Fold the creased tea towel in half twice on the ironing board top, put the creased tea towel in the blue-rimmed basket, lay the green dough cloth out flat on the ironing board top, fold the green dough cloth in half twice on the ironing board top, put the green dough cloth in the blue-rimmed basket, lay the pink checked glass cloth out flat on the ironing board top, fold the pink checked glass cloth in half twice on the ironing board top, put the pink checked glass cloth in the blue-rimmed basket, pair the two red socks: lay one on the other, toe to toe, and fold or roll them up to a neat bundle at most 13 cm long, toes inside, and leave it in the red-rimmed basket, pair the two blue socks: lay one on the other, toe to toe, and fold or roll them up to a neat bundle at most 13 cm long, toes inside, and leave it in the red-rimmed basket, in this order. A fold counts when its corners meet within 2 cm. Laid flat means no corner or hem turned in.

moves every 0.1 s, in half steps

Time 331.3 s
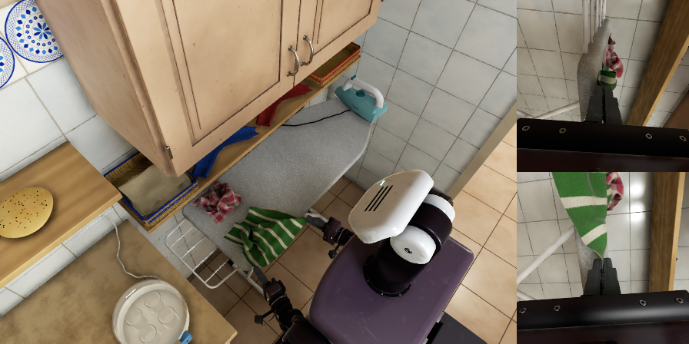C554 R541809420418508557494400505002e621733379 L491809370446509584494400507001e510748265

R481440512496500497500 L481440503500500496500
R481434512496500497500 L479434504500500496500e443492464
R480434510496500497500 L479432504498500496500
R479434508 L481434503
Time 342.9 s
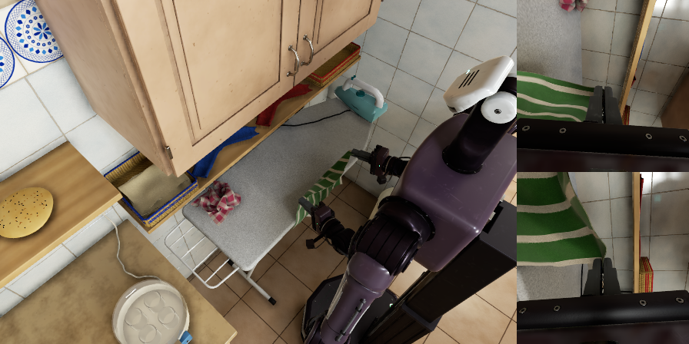C554 R584768468421521558485402514002e691709452 L532768415445521581485402514001e537735295

R503498496499500498500
hold
L497500499
L497500499
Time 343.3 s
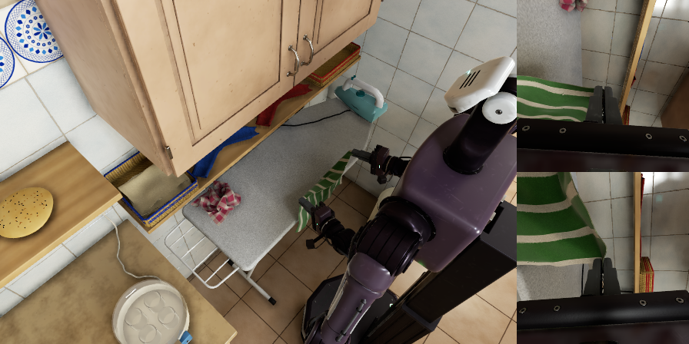C554 R584768468422522558484402515002e691708452 L531768415445521581485402514001e537735295

hold
R500498496 L501498497
hold
hold
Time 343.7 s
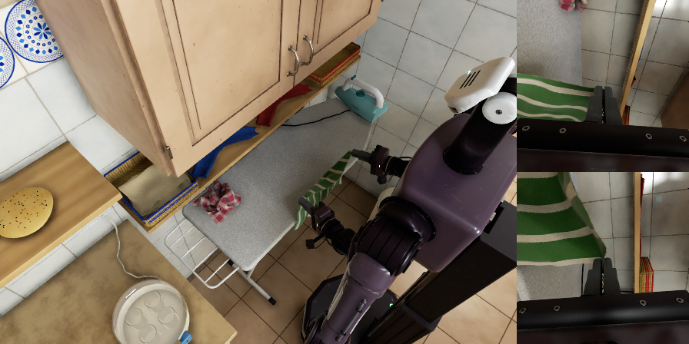C554 R584768468422522558484402515002e691708452 L531768415445521581485402514001e537735295

R483508515495500496500 L481508516495500494500
R464516532490500489500 L463516532490500489500
R461520533489500488500 L458520537489500488500
R465524529488500486500 L463522532488500486500
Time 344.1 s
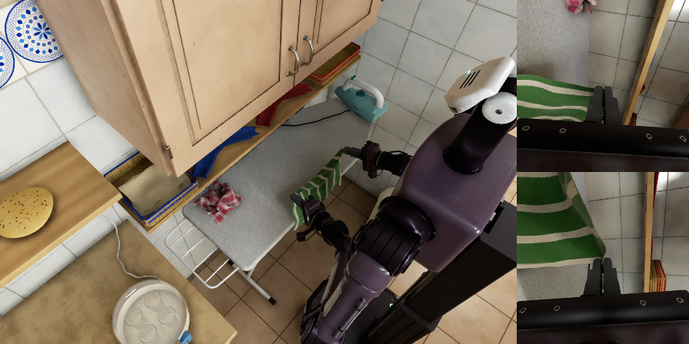C554 R577772474423531557477405521002e689709454 L524772422447530579477405521001e534735299

R469524527486500487500 L468524525486500487500
R472522523486500487500 L472524523487502488500
R472522523489498488500 L471524526489502488500
R472524523489498488500 L470526524488500486500
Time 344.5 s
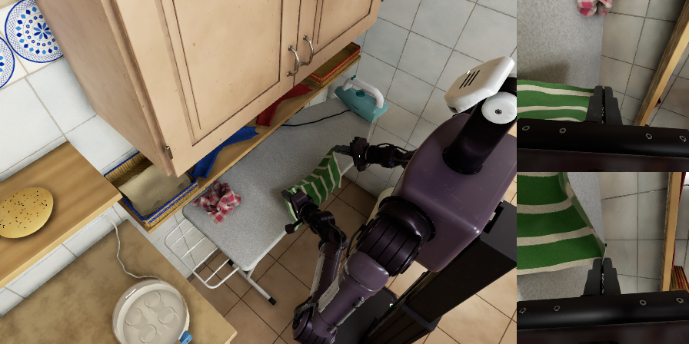C554 R570778480427543553468410529002e685710457 L517777429451542576468410530001e530735303

R471526526488500486500 L471526526488500486500
R471526526488500486500 L469524527489500488500
R471524526487500488500 L470524524489500488500
R472524523487500488500 L472526523489500488500
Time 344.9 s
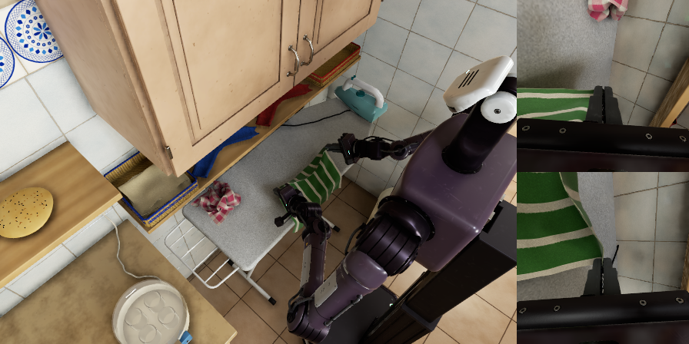C554 R563784487432555548460416538002e681713459 L510784435455553572460416537001e527736308

R472524523490500489500 L470524524490500489500
R471522526493500490500 L470522524491500491500
R470522524493498490500 L470524524491500491500
R468522525491500491500 L471524526493502490500
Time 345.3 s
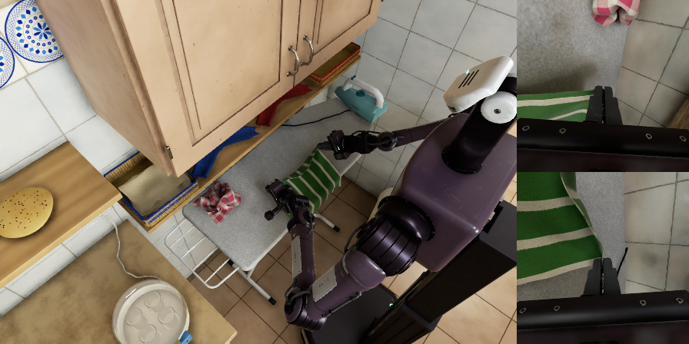C554 R556789493436562545454422543002e674718461 L503789441459561568454422543001e526737315

R471524526492500493500 L471524526494502492500
R471524526494500492500 L471524526494500492500
R471522526493500490500 L471522526491500491500
R470520524491500491500 L470520524491500491500
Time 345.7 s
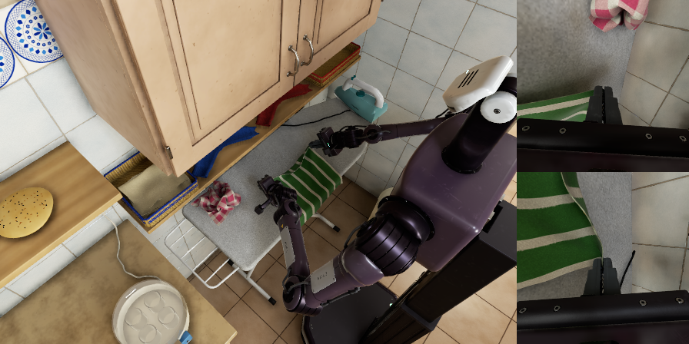C554 R549795500440569541449428547002e666723461 L496795448464568564449428547001e526738323

R472518523492500493500 L472520523494500492500
R472518521495500494500 L473518523495500494500
R478514518495500496500 L478514518495500496500
R483512515495500496500 L482512514495500496500
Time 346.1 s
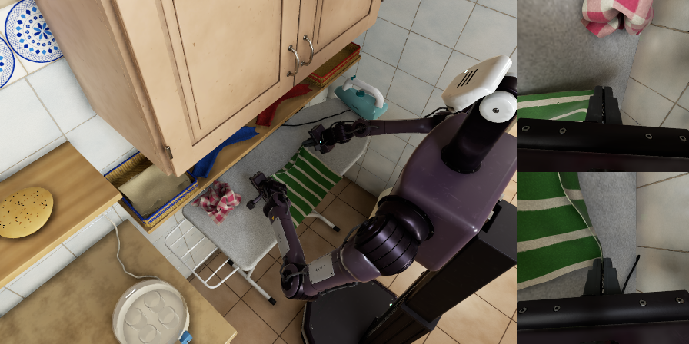C554 R543799505443573538446432550002e657726462 L490799453467572561446432550001e525738332

R486508512497500495500 L485508510497500495500
R488506508498500496500 L489506510498500496500
R495502503
L499500498
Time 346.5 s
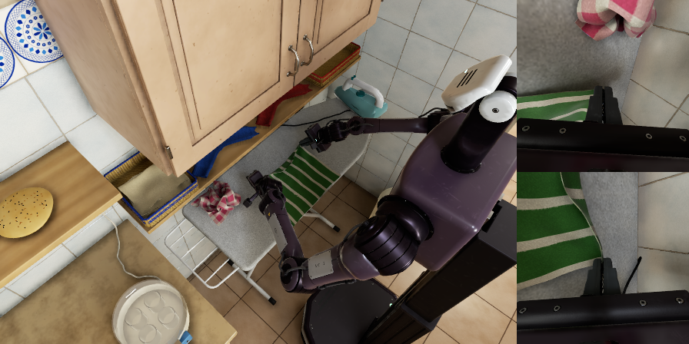C554 R541801507445575536445434551002e652727462 L488801455468574560444434551001e525737336

hold
hold
hold
hold
R500500500
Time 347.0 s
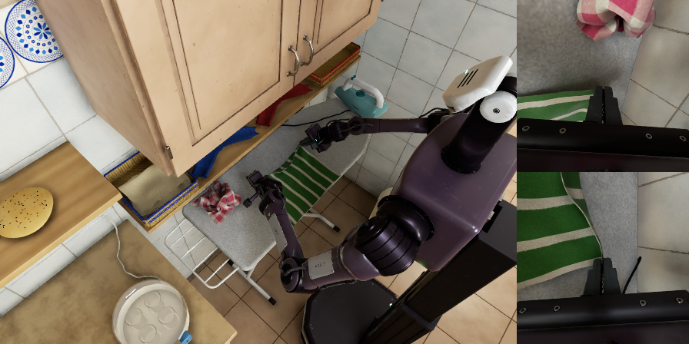C554 R541801507445575537445434551002e652727462 L488801455468573560445434551001e525737336

hold
R500498500
hold
hold
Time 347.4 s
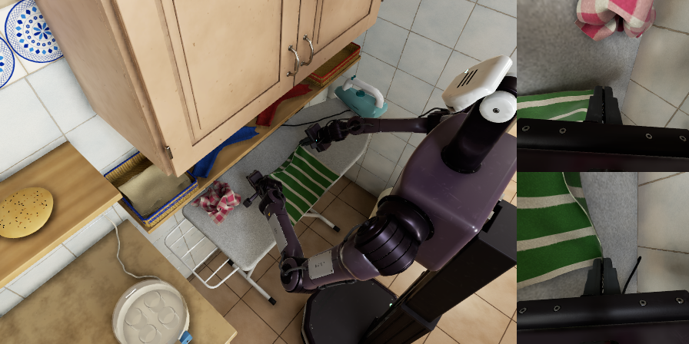C554 R541801507445575537445434551002e652727463 L488801455468573560445434551001e525737336

L501498497
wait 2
R499500498 L497500499
R496502502499500498500 L494502501499500498500
R494502505 L492504502
R494502505499500498500 L490504503
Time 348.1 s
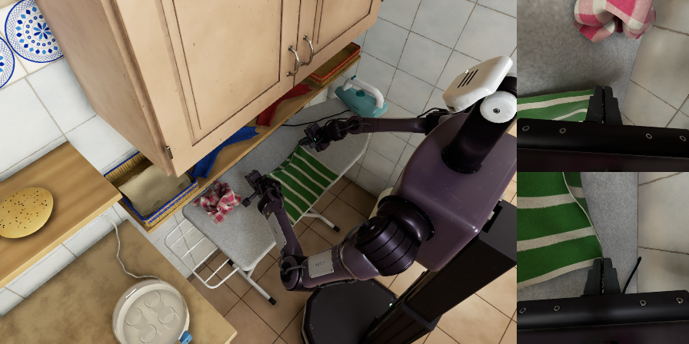C554 R540802508445575536444435552002e650727463 L487802456469574560444435551001e524737338

R493504504 L490504503
R494502505499500498500 L491504500497500499500
R497500504 L493502499
hold
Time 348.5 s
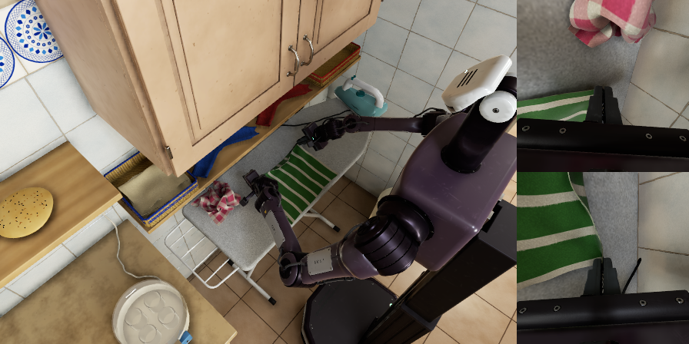C554 R538803510446576536444436552002e648728463 L485803457469575559444436552001e524736340

R501500497
hold
R501498497
hold
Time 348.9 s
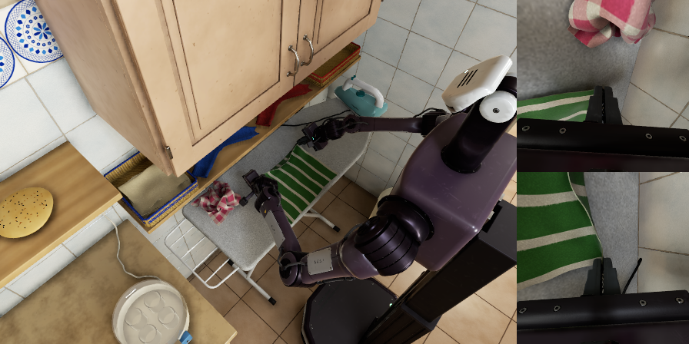C554 R538803510446576536444436552002e648728463 L485803457469575559444436552001e524736340

hold
L501498497
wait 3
R501496497500500500512 L501498497500500500513
R496494502 L497494499
R494490505500500500526 L493488504502500499527
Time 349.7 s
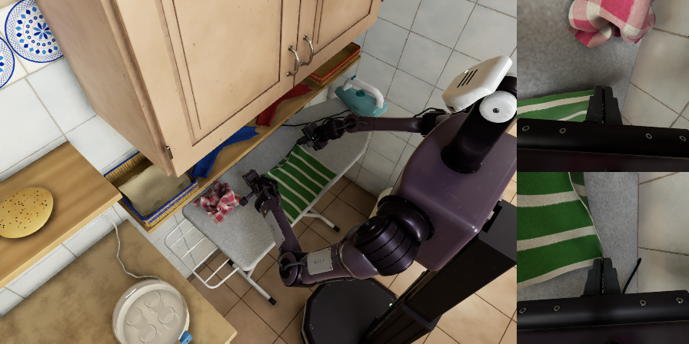C554 R538802510446576536444436552002e647728463 L484802457469575559444436552001e524736340

R492488506 L490488507
R489488505 L492490506
R493492504 L496492505
R495496503 L495496503
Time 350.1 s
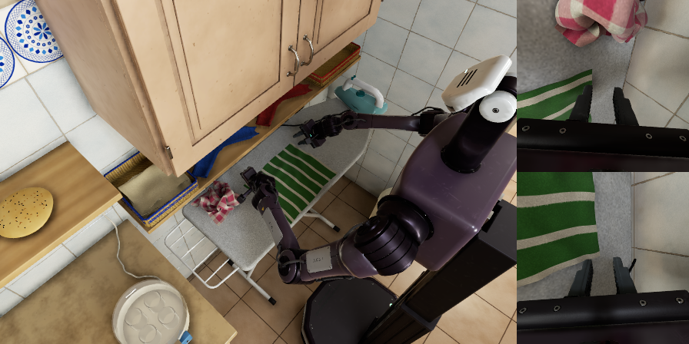C554 R536801512446576536444436552028e646727464 L482800459469575559444436552028e523735342

R492496506 L491496505
R486494512 L488496508
R480492517 L486494512
R478492518 L482492514
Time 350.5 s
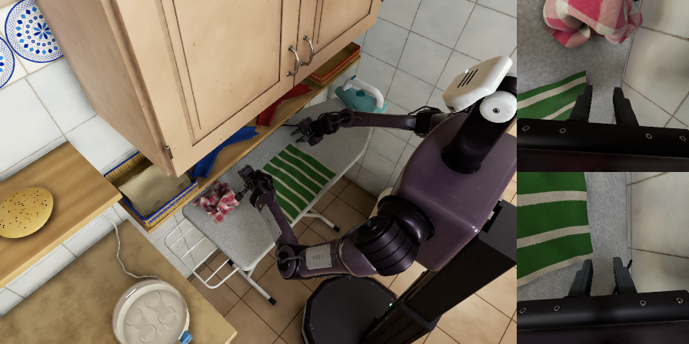C554 R533800515446576536444436552028e641727464 L480800461469574559444436552028e522734345

R478486518 L482486514
R483480515 L485482510
R489474505501500502500 L490474507501500502500
R496474502502500504500 L496474502502500504500
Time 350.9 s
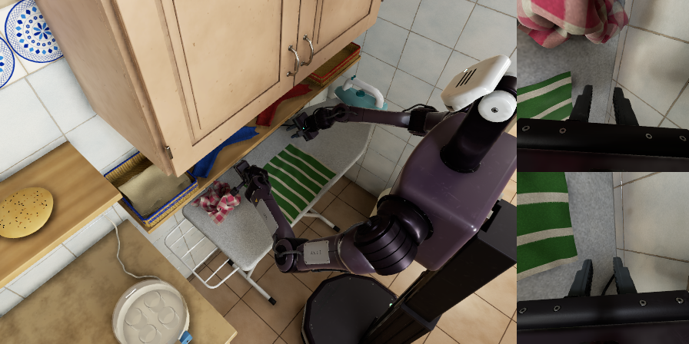C554 R529796519445576536444435552028e638726465 L476796465469574559444435552028e521732348

R502484499 L501482497
R501492497
hold
L499498498
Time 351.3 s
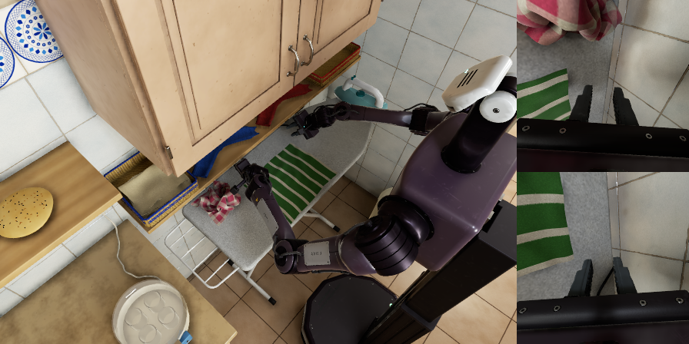C554 R529794519445575536445435552028e638726466 L476794465468574560445434551028e521732348

hold
hold
R502498495
R502498495
